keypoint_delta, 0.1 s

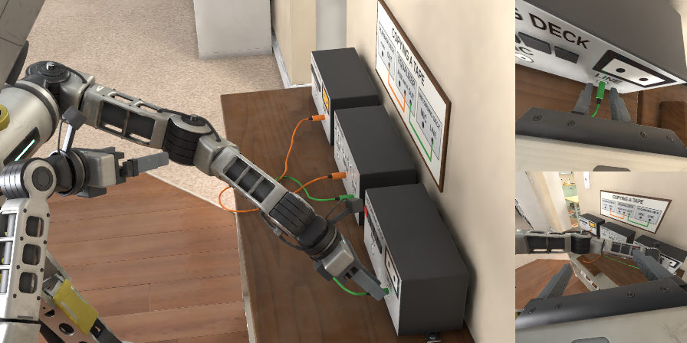R -235 671 1077, 58 31 75, 82 -21 -54, 110. L 160 955 1055, 68 72 -12, 11 -26 -96, 30. Camera 1005, -3 55 83, 100 5 0

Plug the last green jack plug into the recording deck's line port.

R500500500 L495481503499500500499500500
